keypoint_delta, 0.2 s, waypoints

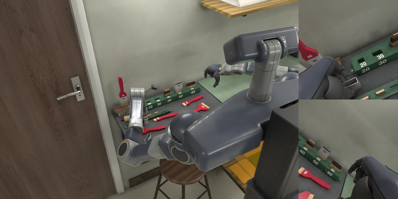R 281 798 1202, -14 95 26, -48 -30 82, 42, tips 15 7 124, 14 86 125, 6 43 74, -10 40 66, -21 39 59. L -99 909 1121, 23 97 11, 46 -1 -89, 4, tips 15 -32 124, 16 -58 125, 6 -43 72, -10 -40 63, -21 -39 57. Base. Camera 959, -4 60 80, 100 7 0

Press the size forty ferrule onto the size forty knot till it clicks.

R500500500498499504503501496t500500500i500500500m500500500r500500500l500500500 L509468509498500503503500495t501492498i501507497m500500497r500500498l501500498 B500500500
